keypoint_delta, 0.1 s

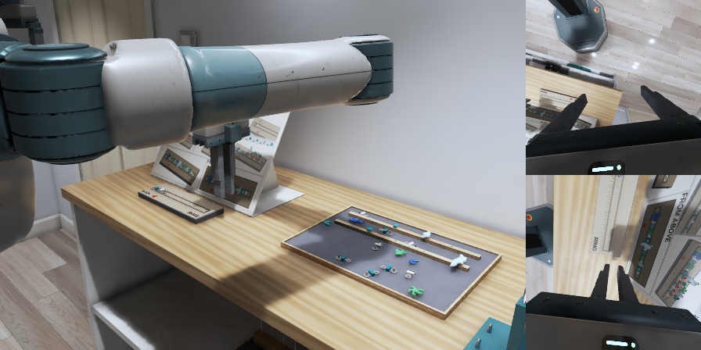R -91 386 959, 0 100 1, 66 0 75, 19. L -556 154 1053, 0 100 0, -94 0 34, 128. Base. Camera 456, 0 34 94, 100 1 0

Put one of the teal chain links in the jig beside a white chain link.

R554501459501500500500500500 L500500500500499500500500500 B500500500
